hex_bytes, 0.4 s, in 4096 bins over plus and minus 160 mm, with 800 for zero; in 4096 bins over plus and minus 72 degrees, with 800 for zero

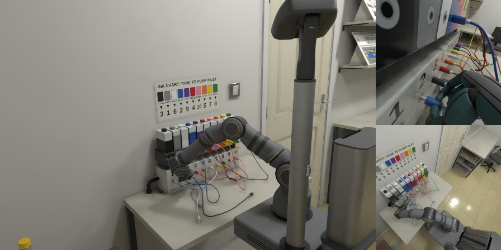R -50 634 1264, -31 84 45, 82 0 57, 2, tips 14 28 91, 15 47 92, 6 38 52. Base. Camera 696, -1 26 96, 100 5 0

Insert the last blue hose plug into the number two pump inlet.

86A7C9829800800800FFF8008008008017F57ED800800800800800800
